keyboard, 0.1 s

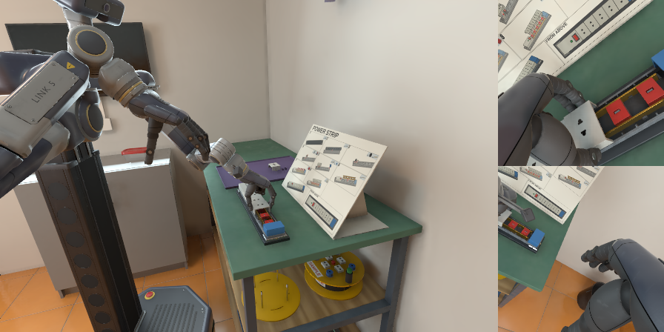R -164 141 503, 0 100 0, 98 0 18, 96, tips 15 -12 123, 21 106 124, 4 106 125, -13 107 122, -28 104 102. L 14 410 758, 0 100 1, -97 0 -25, 49, tips 15 -14 124, 23 -78 125, 6 -78 125, -10 -43 56, -22 -42 51. Base. Camera 454, -2 33 95, 100 6 0

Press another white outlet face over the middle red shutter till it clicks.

L> f3 x14
